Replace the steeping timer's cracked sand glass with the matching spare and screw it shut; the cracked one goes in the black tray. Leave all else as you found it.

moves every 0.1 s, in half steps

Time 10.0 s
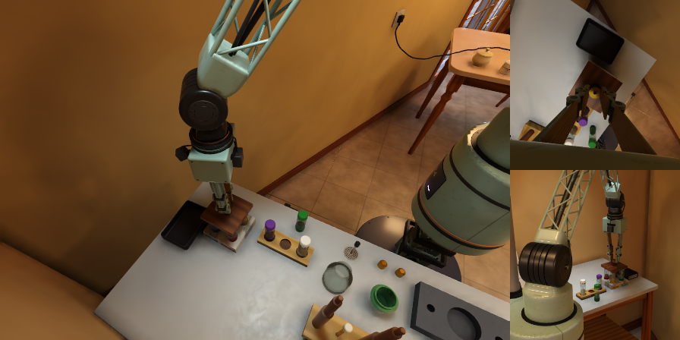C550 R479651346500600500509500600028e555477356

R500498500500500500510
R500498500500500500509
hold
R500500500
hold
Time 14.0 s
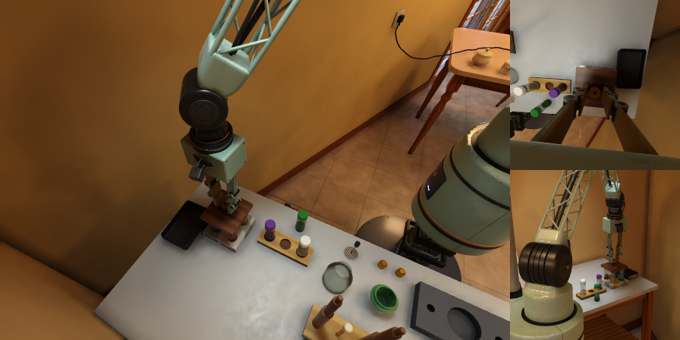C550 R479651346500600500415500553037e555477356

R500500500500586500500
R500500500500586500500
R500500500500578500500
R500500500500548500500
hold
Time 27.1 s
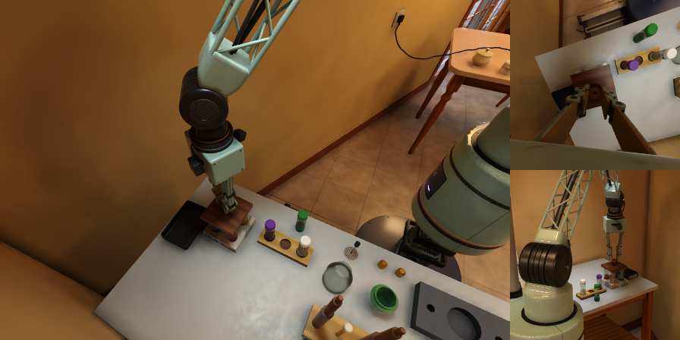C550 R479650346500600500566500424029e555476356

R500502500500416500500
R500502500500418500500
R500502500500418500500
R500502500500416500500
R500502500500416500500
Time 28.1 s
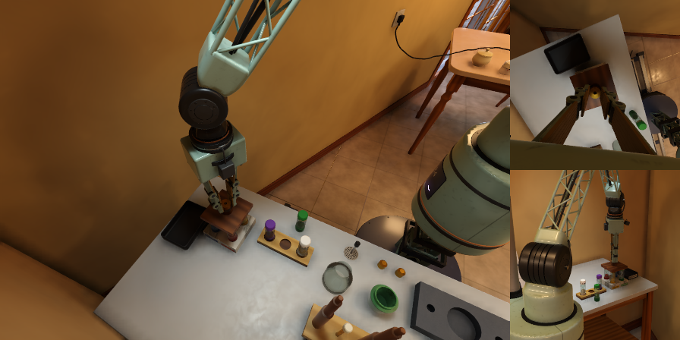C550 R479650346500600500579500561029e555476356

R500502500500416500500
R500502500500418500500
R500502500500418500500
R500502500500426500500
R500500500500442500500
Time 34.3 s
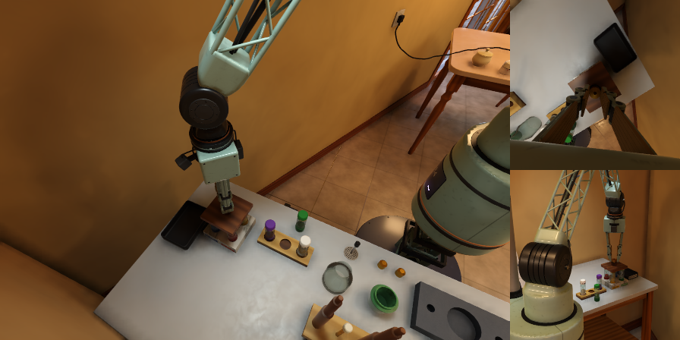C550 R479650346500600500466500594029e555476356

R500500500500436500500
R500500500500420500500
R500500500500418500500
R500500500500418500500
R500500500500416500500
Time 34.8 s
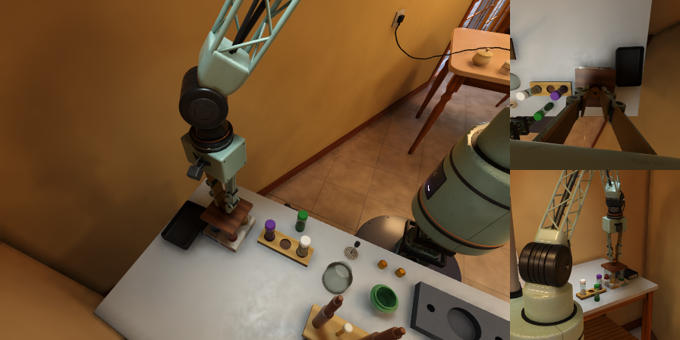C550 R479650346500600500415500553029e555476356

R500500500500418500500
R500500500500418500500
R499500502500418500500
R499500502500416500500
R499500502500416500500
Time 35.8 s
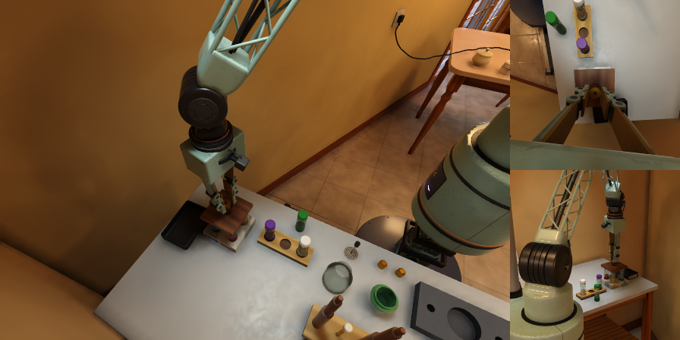C550 R479650346500600499443500418029e555476356

R499502502502418501500
R499502502500418500500
R500502500500416500500
R500502500500416500500
R500502500500418500500
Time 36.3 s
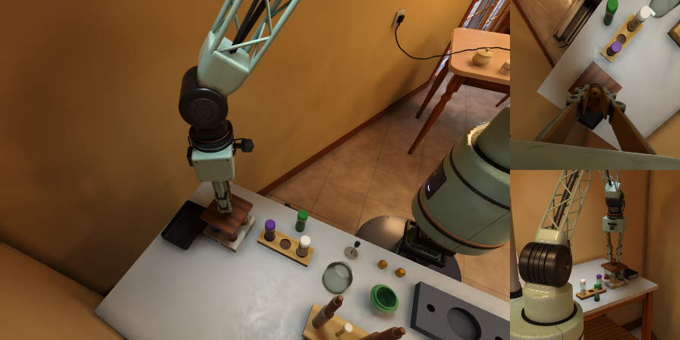C550 R479650346500600500507500400029e555476356

R499502502500418500500
R500502500500418500500
R500502500500418500500
R500502500500418500500
R500502500500416500500
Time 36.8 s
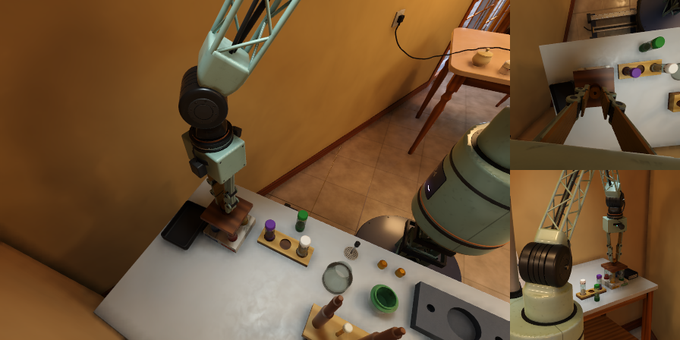C550 R479650346500600500578500438029e555476356

R500502500500416500500
R500502500500418500500
R500502500500418500500
R500502500500418500500
R500502500500416500500
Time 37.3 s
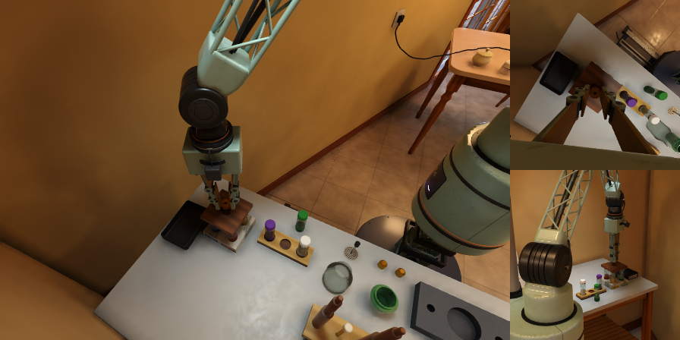C550 R479650346500600500600500509029e555476356

R500502500500418500500
R500502500500418500500
R500502500500416500500
R500502500500416500500
R500502500500418500500
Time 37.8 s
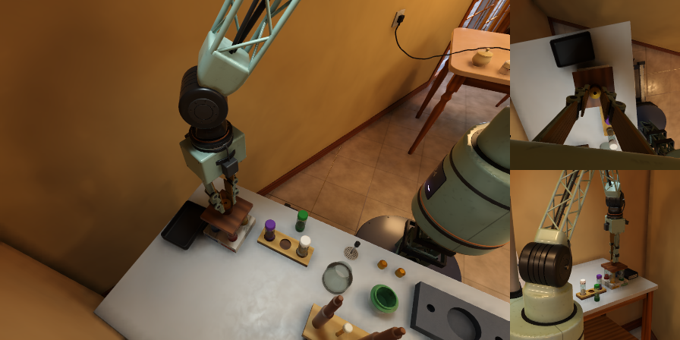C550 R479650346500600500572500570029e555476356

R500502500500418500500
R500502500500422500500
R500502500500438500500
R500500500500458500500
R500500500500478500500
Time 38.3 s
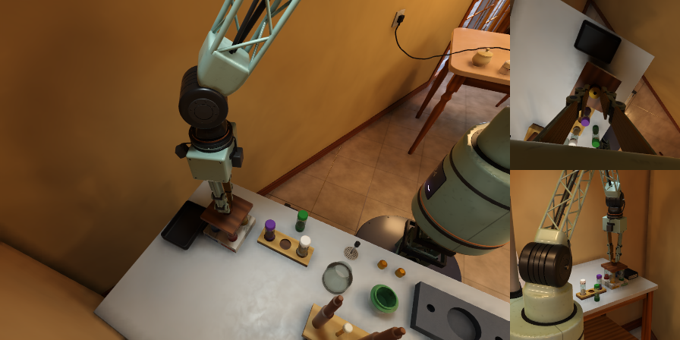C550 R479650346500600500512500599029e555476355

hold
hold
R500500500500502500510
R500500500500502500508
R500500500500500500500
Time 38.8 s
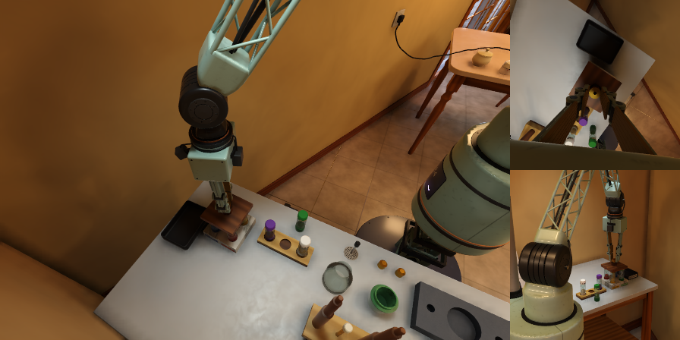C550 R479650346500600500509500600033e555476356

hold
hold
R500500500500526500500
R500500500500560500500
R500500500500580500500
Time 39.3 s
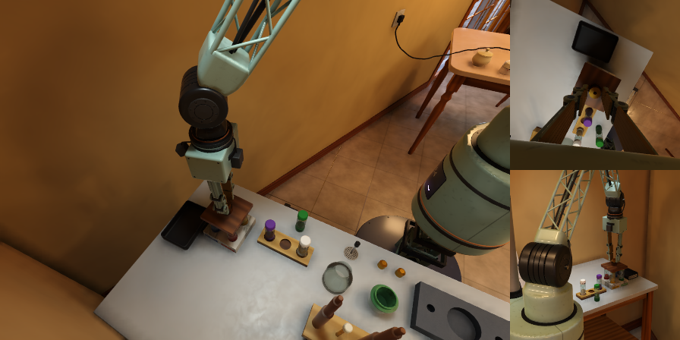C550 R479650346500600500528500596037e555476356

R500500500500586500500
R500500500500586500500
R500500500500586500500
R500500500500586500500
R500500500500586500500
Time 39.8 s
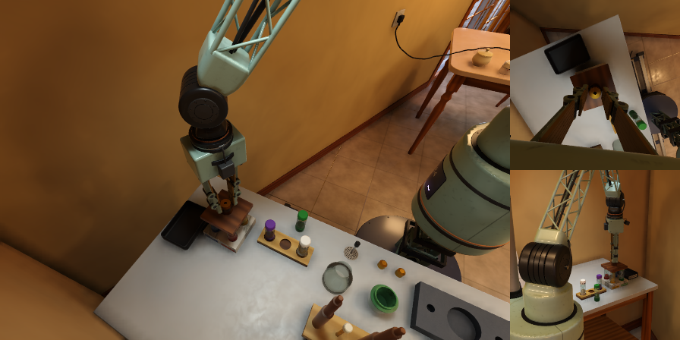C550 R479650346500600500584500555037e555476356

R500500500500584500500
R500500500500584500500
R500500500500586500500
R500500500500586500500
R500500500500586500500
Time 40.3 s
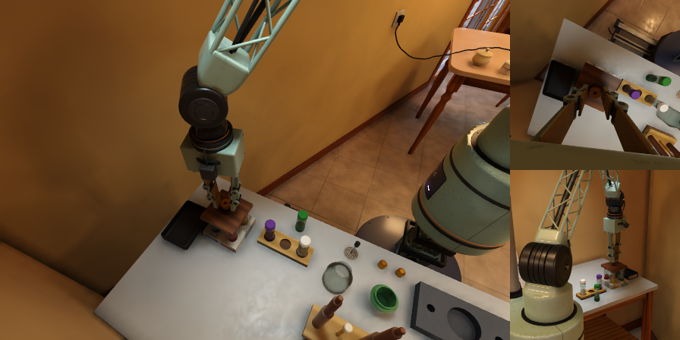C550 R479650346500600500598500480037e555476356

R500500500500586500500
R500500500500586500500
R500500500500586500500
R500500500500586500500
R500500500500584500500
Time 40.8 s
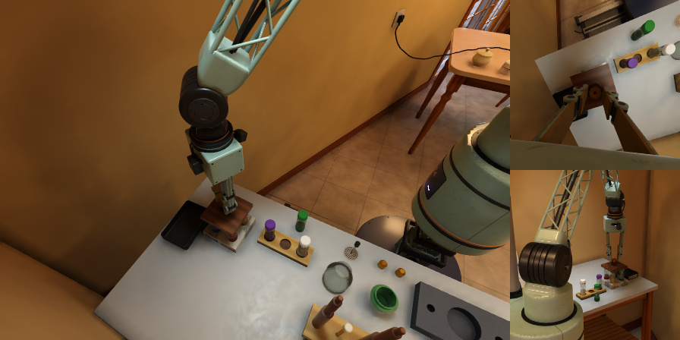C550 R479650346500600500549500413037e555476356

R500500500500584500500
R500500500500586500500
R500500500500586500500
R500500500500586500500
R500500500500586500500
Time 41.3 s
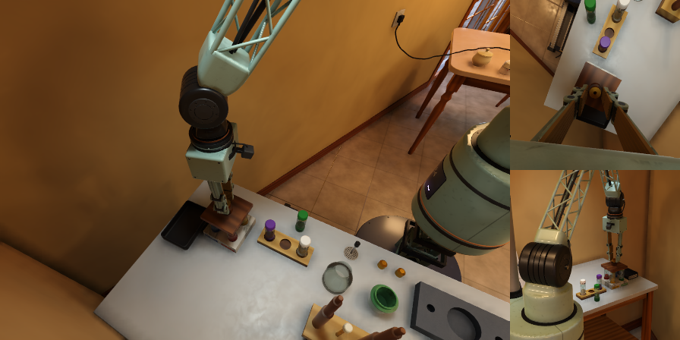C550 R479650346500600500481500402037e555476355

R500500500500586500500
R500500500500586500500
R500500500500586500500
R500500500500586500500
R500500500500584500500
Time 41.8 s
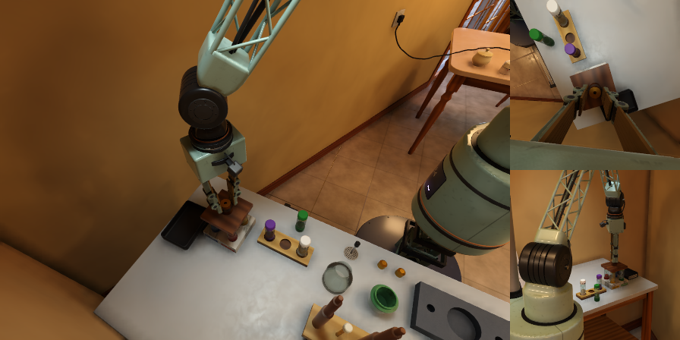C550 R479650346500600500417500444037e555476355

R500500500500584500500
R500500500500586500500
R500500500500586500500
R500500500500586500500
R500500500500586500500
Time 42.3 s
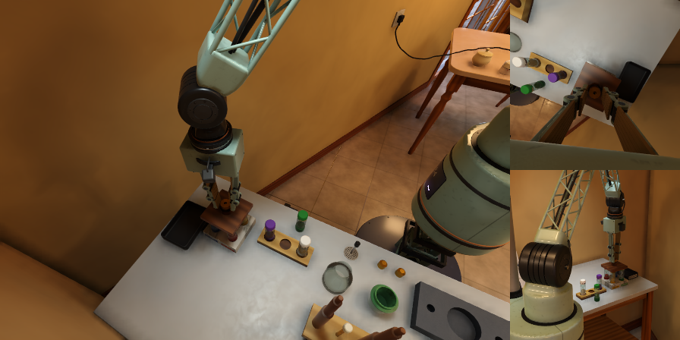C550 R479650346500600500402500518037e555476355

R500500500500586500500
R500500500500584500500
R502500501500584500500
R502500501500586500500
R500500500500576500500
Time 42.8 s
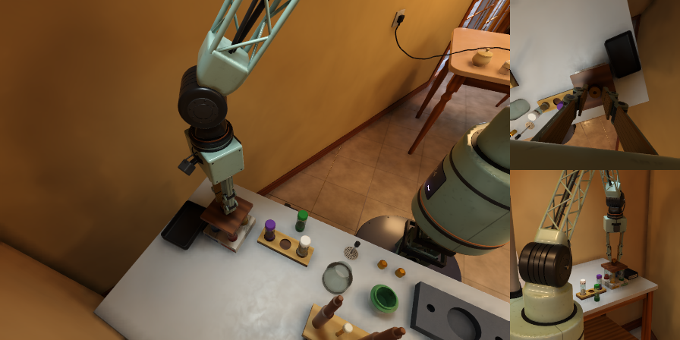C550 R479650346500600500450500587037e555476356

R498500499500544500500
hold
hold
R500500500500500500463
hold
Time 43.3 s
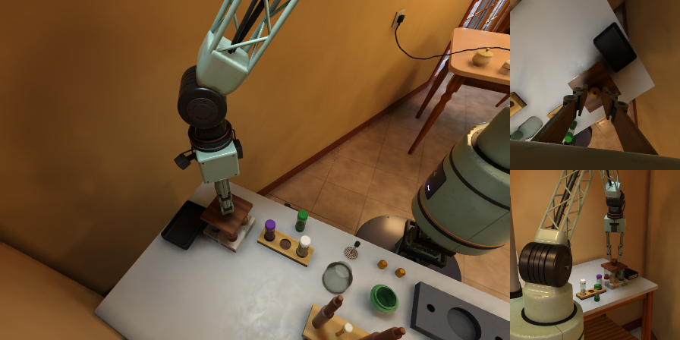C550 R479650346500600500468500595037e555476356

hold
hold
hold
hold
R502500501502490501500
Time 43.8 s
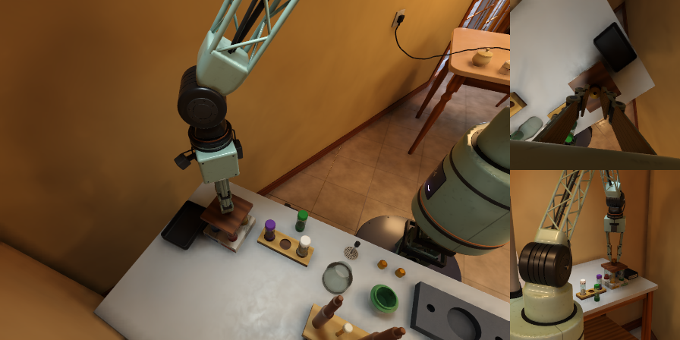C550 R479650346500600500468500595029e555476356

R502500501502458501500
R500500500500430500500
R500500500500416500500
R500500500500414500500
R500500500500414500500
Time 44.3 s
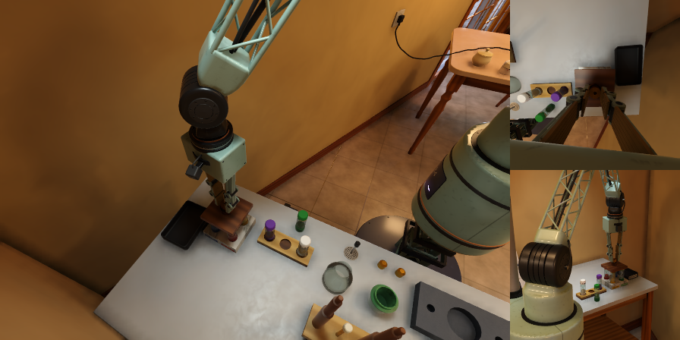C550 R479650346500600500417500555029e555476356

R500500500500416500500
R500500500500416500500
R499500502500416500500
R499500502502416501500
R499500502500416500500
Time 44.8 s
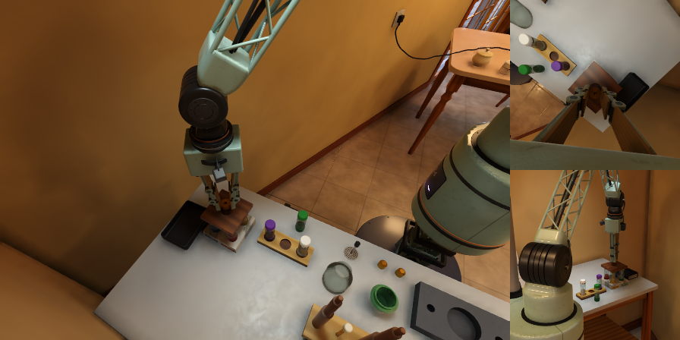C550 R479650346500600500402500482029e555476356

R500500500500416500500
R500500500500414500500
R500500500502414501500
R499500502502416501500
R500500500500422500500
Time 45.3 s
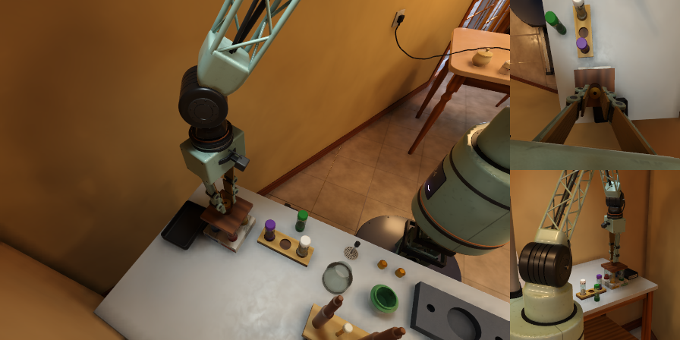C550 R479650346500600500442500419029e555476356

R500498500500436500500
R500494500500456500500
R500494500500480500500
hold
R500502500500500500500
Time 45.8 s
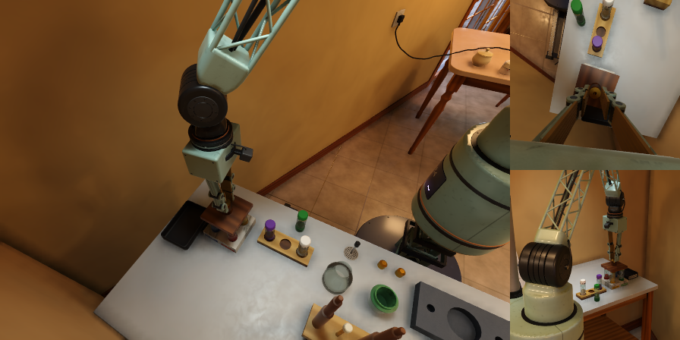C550 R479649346500600500465500406029e556476356

hold
R500496500
R500486500
R495474493500504500500
R478460471500514500500
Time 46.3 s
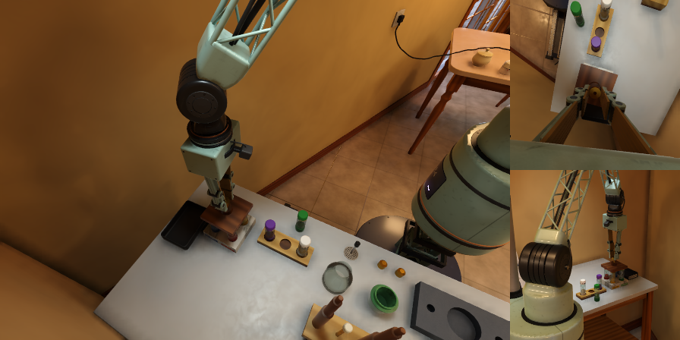C550 R478646345500600500463500407029e557474356

R460454446500526500500
R444466425501534498500
R437484417500538500500
R435498413499538502500
R436502416498538503500
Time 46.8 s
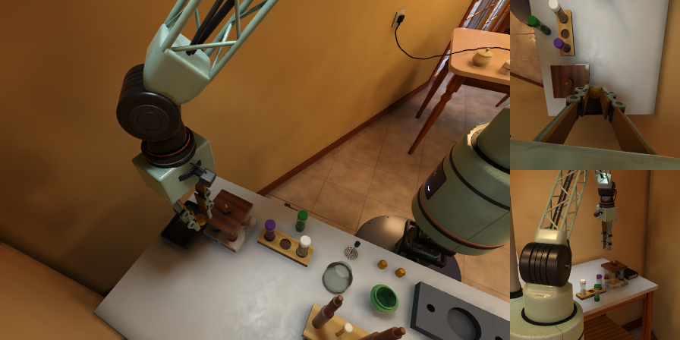C550 R464639326502600501436502423029e554480345

R439510418498540503500
R441524423498540503500
R448544430498538503500
R457564442498538503500
R471586462498540503500
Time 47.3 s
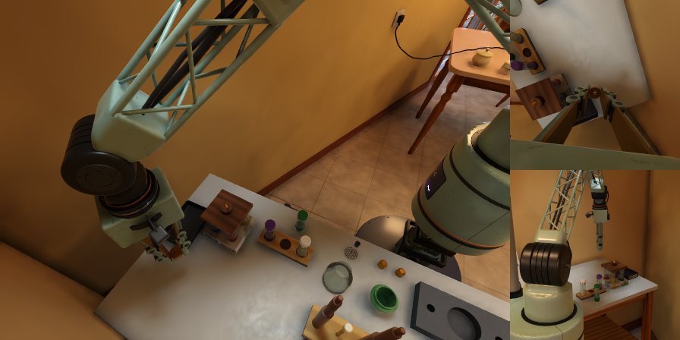C550 R451647309502600501415502447029e544497334

R484598479497540505500
R493610491497538505500
R499612497498536503500
R502608501501534503500
R501594503501528503500
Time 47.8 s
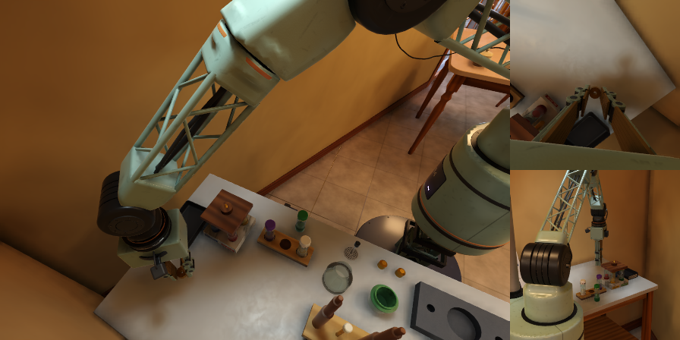C550 R449677306501600501402501481029e535514330

R502568501
R502544501499504502500
R502526501
R499518502
hold
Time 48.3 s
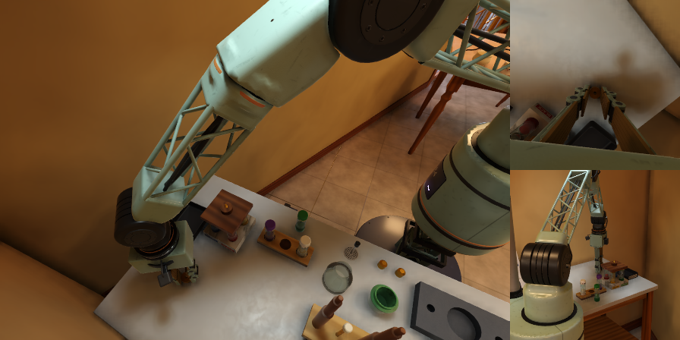C550 R449686306500600500401500485029e532521330

hold
hold
R500500500500500500511
hold
hold
hold
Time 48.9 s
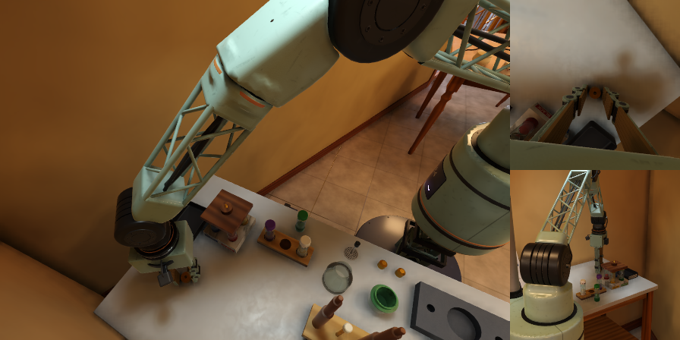C550 R449686306500600500401500485040e532521330

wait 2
R501480498
R501456498496502500500
R502432501479510497500
R502422504462518494500
R508424510449524491500
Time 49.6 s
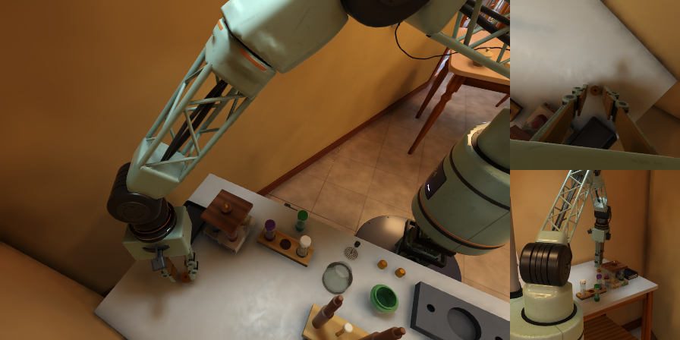C550 R450675306501599488400500491040e535512337

R512426512447526492514
R516436521447528492500
R521440528446528494500
R525448536446532494500
R529458538449534496500
